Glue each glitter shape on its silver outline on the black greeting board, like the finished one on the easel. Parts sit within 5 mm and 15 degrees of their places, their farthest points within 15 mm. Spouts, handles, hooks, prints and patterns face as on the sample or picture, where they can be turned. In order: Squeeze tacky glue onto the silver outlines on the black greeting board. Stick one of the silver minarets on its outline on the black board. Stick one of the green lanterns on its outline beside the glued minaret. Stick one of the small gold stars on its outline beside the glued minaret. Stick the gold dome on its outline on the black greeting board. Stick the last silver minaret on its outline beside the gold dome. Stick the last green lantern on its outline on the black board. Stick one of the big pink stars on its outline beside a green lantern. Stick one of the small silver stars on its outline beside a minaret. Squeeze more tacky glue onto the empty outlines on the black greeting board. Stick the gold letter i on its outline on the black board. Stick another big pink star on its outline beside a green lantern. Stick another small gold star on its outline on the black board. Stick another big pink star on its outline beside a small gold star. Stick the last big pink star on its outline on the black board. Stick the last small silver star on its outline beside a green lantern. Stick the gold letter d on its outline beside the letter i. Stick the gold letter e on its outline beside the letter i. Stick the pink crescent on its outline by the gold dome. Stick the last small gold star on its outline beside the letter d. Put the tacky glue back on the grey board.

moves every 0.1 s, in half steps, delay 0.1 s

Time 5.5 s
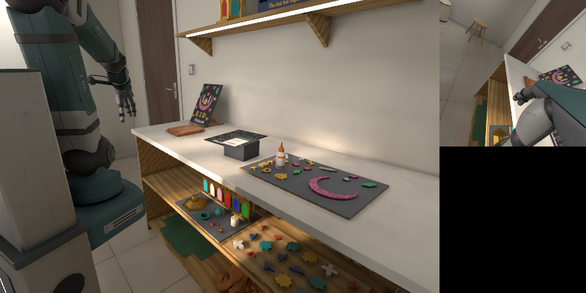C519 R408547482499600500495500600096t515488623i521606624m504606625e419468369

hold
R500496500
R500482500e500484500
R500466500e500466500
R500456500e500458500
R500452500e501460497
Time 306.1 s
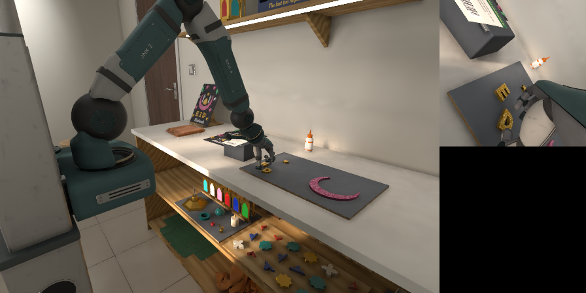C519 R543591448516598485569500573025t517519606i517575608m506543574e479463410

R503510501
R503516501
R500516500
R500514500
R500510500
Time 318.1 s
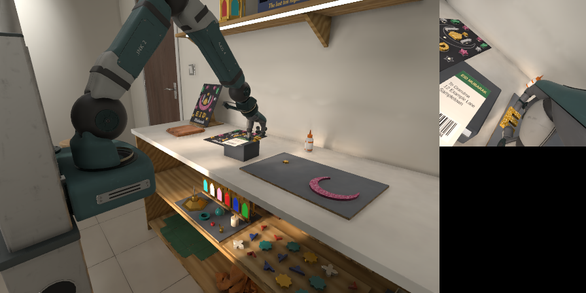C519 R536571480499600504579499562019t517523607i517569608m506545564e468459415

R451476617509490507500
R450486619509492507500
R450494619509492507500
R450502619509492507500
R448508620509494507500
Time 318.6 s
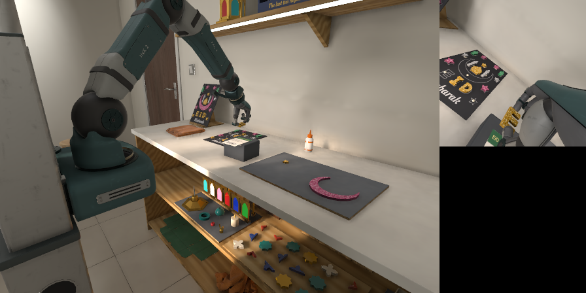C519 R524565511492599510573499568019t517523607i517569608m506545564e465463426

R450514619509494507500
R450526616509496507500
R452540610509496507500
R456558603507498508500
R461572591507500508500
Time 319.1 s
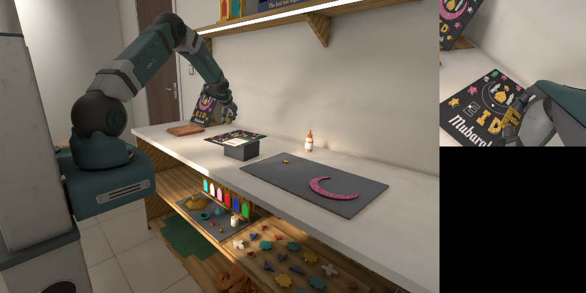C519 R510570543485598516570499572019t517523607i517569608m506545564e464478443

R470578574509502507500
R477572555508502505500
R485560534505502504500
R494546517
R500524507
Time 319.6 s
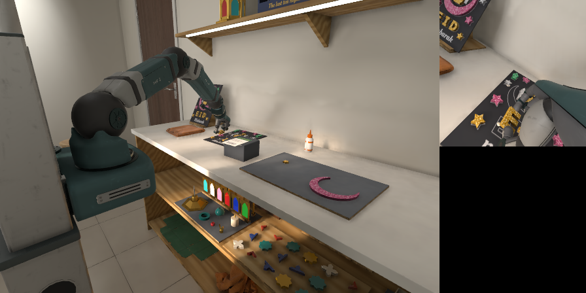C519 R502589561480596520570500571019t517523607i517569608m506545564e463499456

hold
R499500498
hold
R500502500
R503504501498496497500
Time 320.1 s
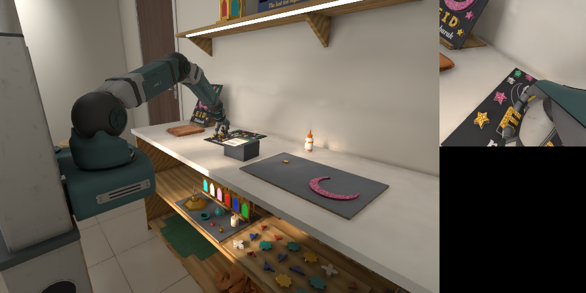C519 R502592562479596521571500571019t517523607i517569608m506545564e464501457

R503506501494492494500
R502510499495492496500
R500514500
R500514500499498498500
R500512500
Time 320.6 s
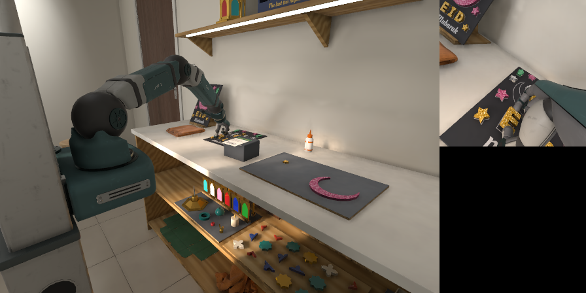C519 R502594562481597517567500574019t517523607i517569608m506545564e464504458

R502510499
R502508499
R499506498
hold
R500502500
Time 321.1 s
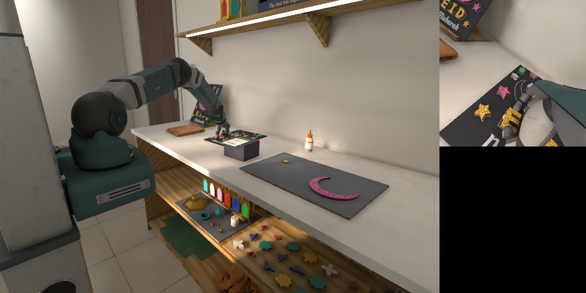C519 R503597562482597517567500574019t517523607i517569608m506545564e464505458

hold
Rt500502499i500497500
Rt500501500i500499500
Rt500499500i500501500
Rt500496500i500503499
Rt499495501i499504500
Rt499496500
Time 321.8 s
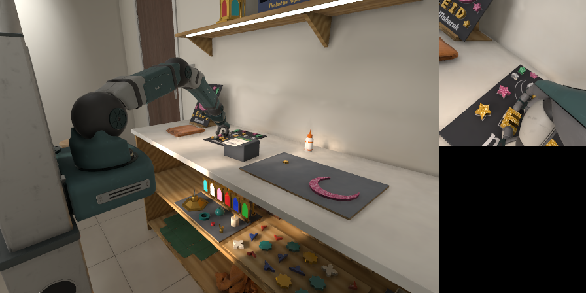C519 R503597562482597517567500574021t517522607i517571608m506545564e464505458

Rt500499500i500503500m500499503
Rm500499506
Ri500501500m500500506
Rm500500506
Rm500500504
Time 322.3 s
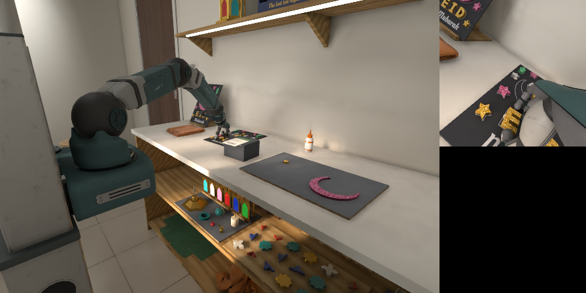C519 R503597562482597517567500574026t517519607i517575607m506544569e464505458

Rm500500503
Rm500500502
R501496497t500502500
R504474491t500505499i501495499m500500499
R510450478499500498500t500503500i500497500m500500501
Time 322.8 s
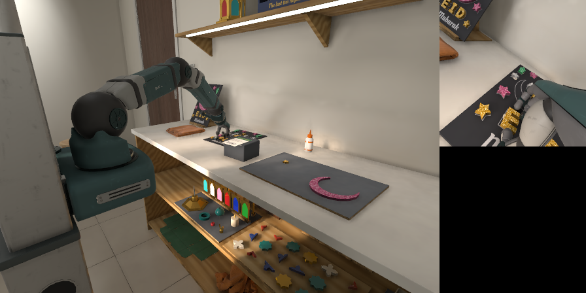C519 R503596562482597517567500574025t517519607i516575608m506544574e464505458

R525436448498502497500t500506498i501493498m500500499
R540436418497502495500t500499500i500500501m500500501
R547440402496504493500t500503499i501495499m500500499
R548446397494504494500t500498501i500503501m500500501
R550452396494504494500
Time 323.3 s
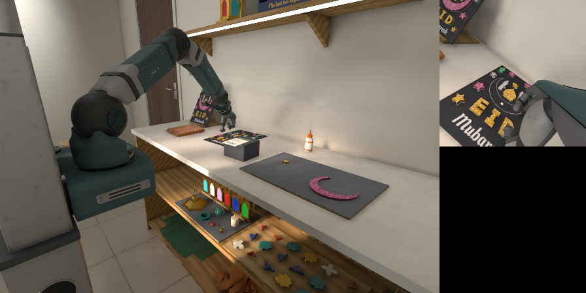C519 R512580543487598515569498573017t517524606i517569607m506544574e465485448

R553454394494506494500
R554458391492506495500
R554464391492506495500t500499500
R556470390494508494500
R556476387494510494500
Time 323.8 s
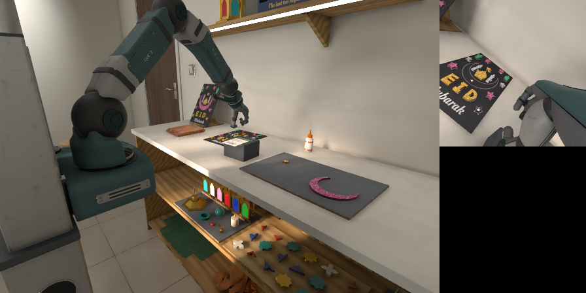C519 R525568514493599511573497569021t517522607i517572608m506544575e467467431

R557482385492510495500
R558488386492510495500
R557494385492512495500
R557500385492512495500
R557506385492512495500
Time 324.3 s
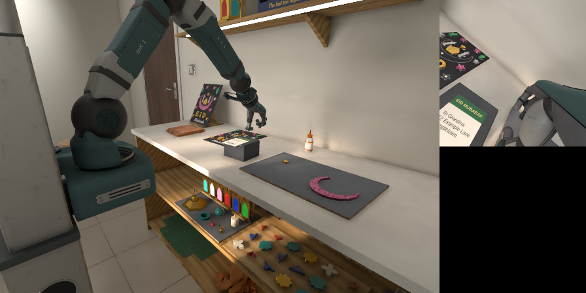C519 R540565483499600506579497561021t517522607i517572608m506544575e467458416

R557512385492512495500
R557518385491514496500
R557522385492514498500
R555528386491514496500
R555532388492514495500
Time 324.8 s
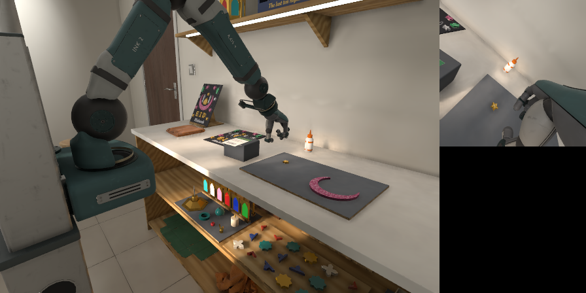C519 R554569453503600499586498550021t517522607i517572608m506544575e472457406

R553538389492514498500
R553544389492512498500
R553546389491512496500
R550546393492512498500
R544544406492510498500
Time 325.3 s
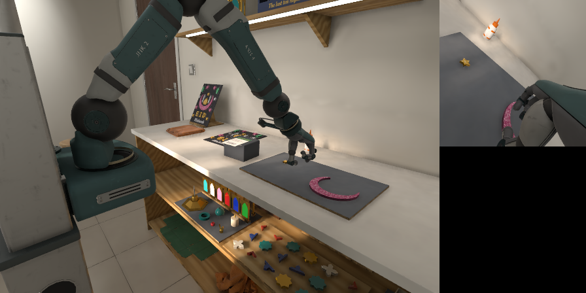C519 R568581423505599491592499539021t517522607i517572608m506544575e483462398

R536540423495508499500
R524536446496506498500
R515534466
R507520484497500499500
R503506493
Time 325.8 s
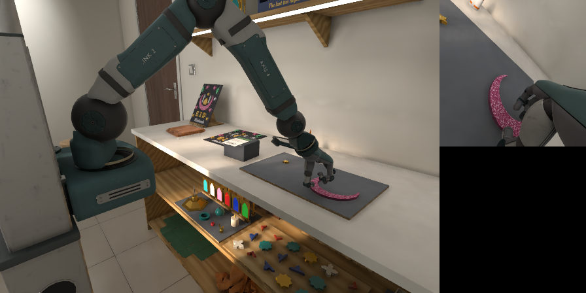C519 R576591408505599487594500534021t517522607i517572608m506544575e492469393

hold
hold
R502506499500502500500
R502512499501502502500
R503516501501502502500
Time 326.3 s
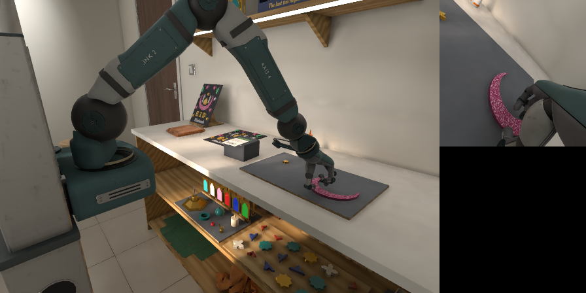C519 R576592408505599487594500534021t517522607i517572608m506544575e493470393

R503516501
R502514499
R502510499
R500506500
hold
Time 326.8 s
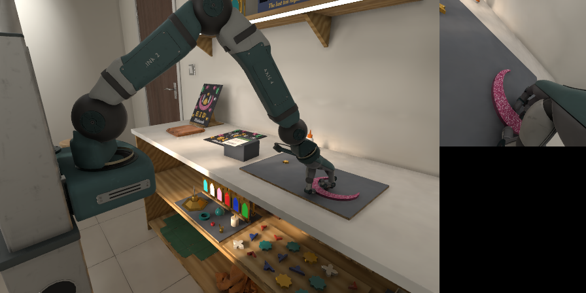C519 R576596408504599487594500533021t517522607i517572608m506544575e495473393

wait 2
Rt500505500i500495500
hold
Ri500495500
Ri501495500
Rt500498499i500499499m500500499
